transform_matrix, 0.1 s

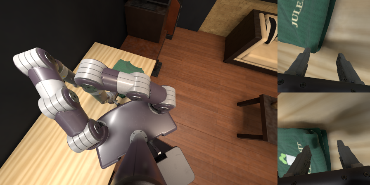R 289 35 90, 22 -31 -93, -51 77 -38, 62. L 466 152 89, 21 -32 -92, -51 77 -38, 62. Base. Camera -7 -21 836, 32 -15 -93, -42 -91 0
right matrix: -0.833 -0.509 0.219 0.289 -0.554 0.774 -0.307 0.035 -0.013 -0.377 -0.926 0.090; gripper: 0.062
left matrix: -0.833 -0.511 0.213 0.466 -0.553 0.770 -0.318 0.152 -0.002 -0.383 -0.924 0.089; gripper: 0.062
base: 0.000 0.000 0.000

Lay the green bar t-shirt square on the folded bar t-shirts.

right matrix: -0.833 -0.528 0.164 0.287 -0.553 0.802 -0.228 0.040 -0.011 -0.281 -0.960 0.107; gripper: 0.068
left matrix: -0.833 -0.530 0.159 0.462 -0.553 0.798 -0.239 0.157 0.000 -0.287 -0.958 0.106; gripper: 0.068
